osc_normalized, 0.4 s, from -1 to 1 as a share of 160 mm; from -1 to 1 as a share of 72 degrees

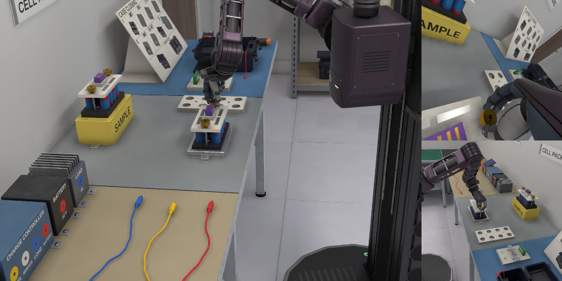R 431 -186 878, 0 0 -100, 35 -94 0, 18, tips 7 24 103, 21 53 104, 5 56 105, -8 34 51, -18 34 45. Base. Camera 520 1373 1562, -4 -89 -46, -100 8 -5

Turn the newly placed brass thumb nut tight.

[-0.003, -0.003, 0.004, -0.002, -0.002, -0.274, 0.94, 0.006, 0.001, -0.001, 0.000, 0.000, 0.000, -0.005, -0.006, -0.005, 0.000, 0.003, -0.009, -0.003, 0.007, -0.012, 0.000, 0.000, 0.000]
